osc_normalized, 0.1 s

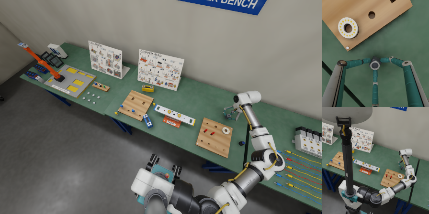R 719 -333 43, 0 0 -100, 89 45 0, 36, tips 0 -24 199, 21 12 199, -21 12 199. Base. Camera 115 18 973, 43 20 -88, 41 -91 -1

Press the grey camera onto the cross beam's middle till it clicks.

[0.000, 0.000, 0.000, 0.000, 0.000, 0.000, 0.80, 0.000, 0.010, 0.000, 0.006, 0.000, 0.000, 0.007, -0.005, 0.000, 0.000, 0.000, 0.000]
